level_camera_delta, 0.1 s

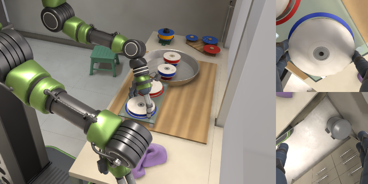R -27 644 405, 8 100 -5, 59 -9 -80, 126, tips 0 -75 146, 12 74 147, -12 74 147. L 37 718 827, -1 100 0, 48 1 -87, 109, tips 0 63 146, 12 -63 147, -12 -63 147. Base. Camera 779, 2 62 79, 100 -4 0

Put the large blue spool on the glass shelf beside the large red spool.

R500500500 L499501500500500500504t500503500i500498500m500498500 B500500500
